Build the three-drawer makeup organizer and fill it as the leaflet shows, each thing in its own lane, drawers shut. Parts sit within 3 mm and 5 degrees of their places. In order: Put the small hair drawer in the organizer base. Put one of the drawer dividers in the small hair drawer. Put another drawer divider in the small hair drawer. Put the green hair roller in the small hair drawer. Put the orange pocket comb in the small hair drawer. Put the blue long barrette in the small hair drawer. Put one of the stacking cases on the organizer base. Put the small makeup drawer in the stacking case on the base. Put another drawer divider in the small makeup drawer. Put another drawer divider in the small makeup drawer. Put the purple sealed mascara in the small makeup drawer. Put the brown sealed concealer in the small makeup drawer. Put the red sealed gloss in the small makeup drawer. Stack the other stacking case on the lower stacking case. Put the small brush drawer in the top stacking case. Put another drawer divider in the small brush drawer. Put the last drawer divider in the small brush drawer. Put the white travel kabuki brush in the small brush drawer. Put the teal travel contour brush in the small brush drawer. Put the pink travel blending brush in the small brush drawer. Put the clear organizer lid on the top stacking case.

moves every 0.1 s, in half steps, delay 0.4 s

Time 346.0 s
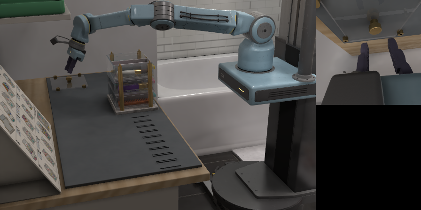C523 R395648701458589480544500410034e495593694

hold
hold
hold
hold
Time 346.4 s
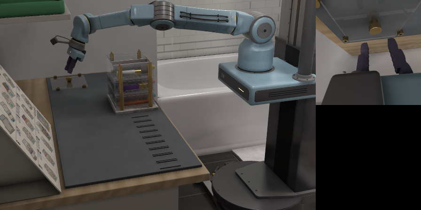C523 R395648701458589480544500410034e495593694

hold
hold
R498514500
R498528500502500500500
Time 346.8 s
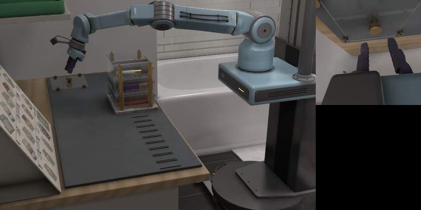C523 R395648701458589480544500410034e495593694

R498538500
R502534498
R503526495e500518488
R503516493e500514488
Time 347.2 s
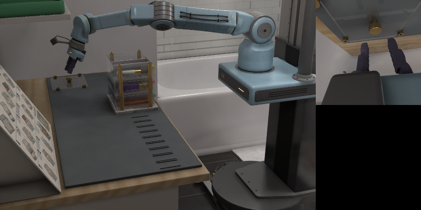C523 R395648701458589480544500410034e495593695

R501508496e501504496
hold
R500498500
R500500500500502498466
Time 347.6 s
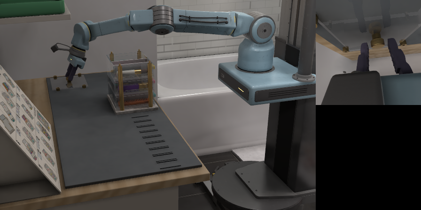C523 R395656700459589481544501410034e495597694

hold
R500500500500500500500
hold
hold
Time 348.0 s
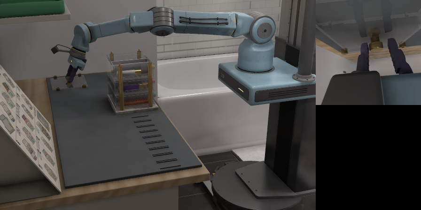C523 R395657700458589481544501410034e495598693

hold
hold
hold
hold
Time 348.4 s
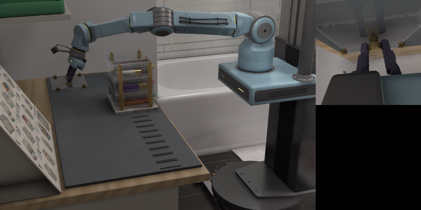C523 R395657700459589481543501410022e495598693

hold
hold
hold
hold
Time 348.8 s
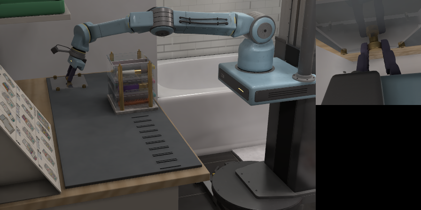C523 R395657700459589481543501410022e495598693

hold
hold
hold
hold
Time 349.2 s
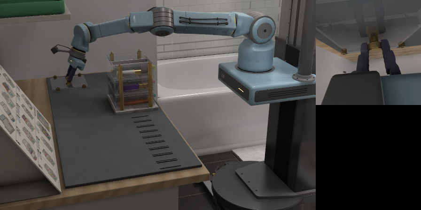C523 R395657700459589481543501410022e495598693

hold
hold
R500478500
R504454499
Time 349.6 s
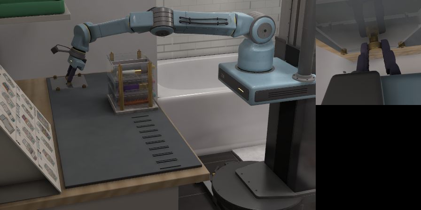C523 R395657700459589481543501410022e495598693

R517428492
R529414484
R547412472
R561418467
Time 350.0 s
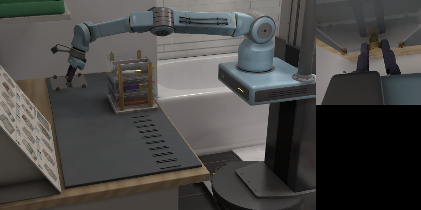C523 R395655700459589481543501410022e495597693

R568424463e556416433
R572430463
R575436458
R577438456502500500500
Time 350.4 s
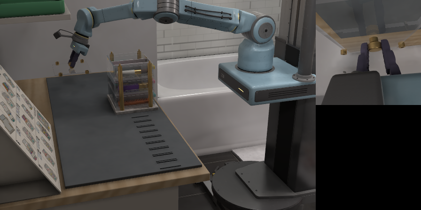C523 R402638697458589481543501410022e500582686

R578442453
R578444451
R577444447
R576446443
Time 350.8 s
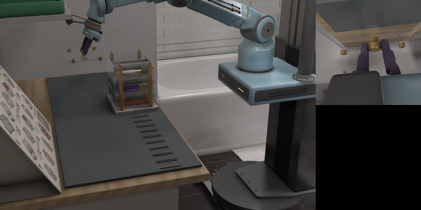C523 R417623689458589480543500410022e514564672

R575452439
R574454434e582466461
R569460429502500500500
R563468422
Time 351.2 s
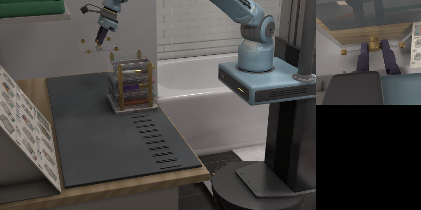C523 R434610678458589481543501410022e531549663

R560482414
R554500413
R539526422
R527546441
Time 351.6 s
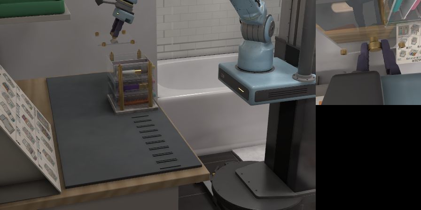C523 R450601665458589481543500410022e549541655

R514550467
R505540487
R501524496
hold
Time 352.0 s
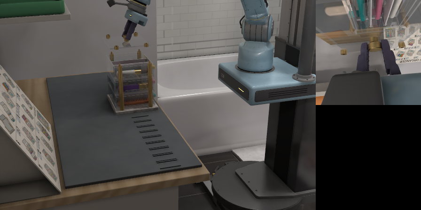C523 R462601647458589481543501410022e562541647

hold
hold
hold
hold
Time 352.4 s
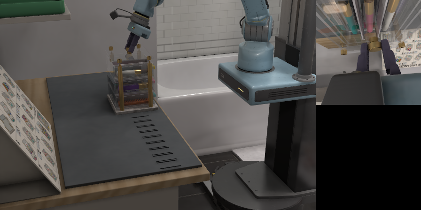C523 R463610642458589481543501410022e563545643

hold
hold
hold
hold
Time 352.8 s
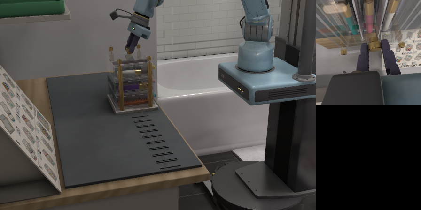C523 R463610642458589481543501410022e563545643

hold
hold
hold
hold
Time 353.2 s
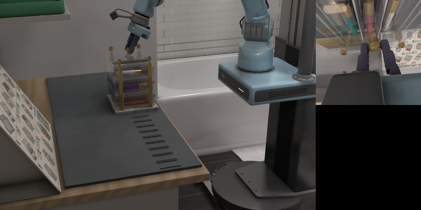C523 R463610642458589481543501410022e563545643

hold
hold
hold
hold
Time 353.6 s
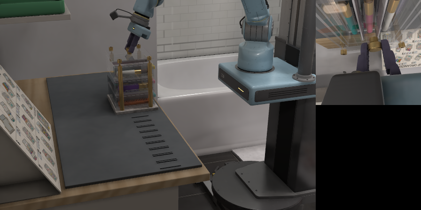C523 R463610642458589481543501410022e563545643

hold
hold
hold
hold
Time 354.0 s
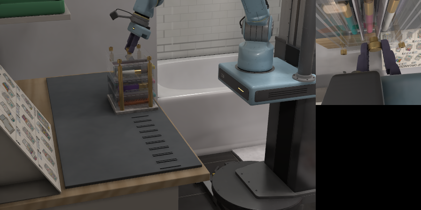C523 R463610642458589481543501410022e563545643

hold
hold
hold
hold
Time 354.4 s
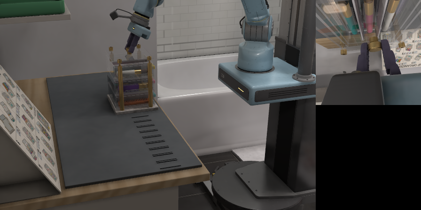C523 R463610642458589481543501410022e563545643

hold
hold
R502504502
R503508504498502498500
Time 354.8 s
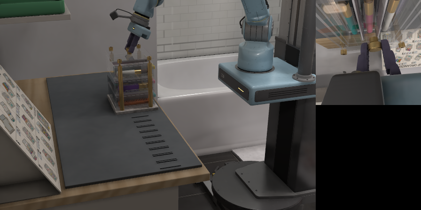C523 R463610642458589481543501410022e563545643

R501510504
R500510502
R500512500
R500510500
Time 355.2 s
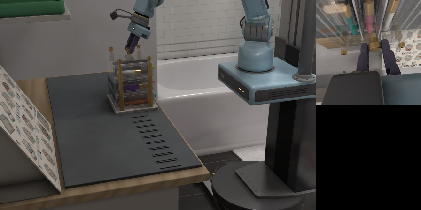C523 R464610642458589481543501410022e563545643

R500508500
R500504502
hold
R500500500
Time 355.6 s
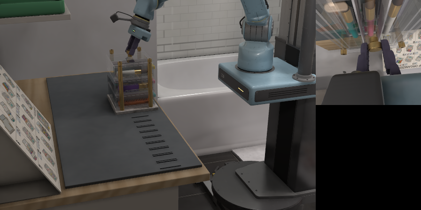C523 R464613642459589480542499409022e562546643

hold
hold
hold
hold
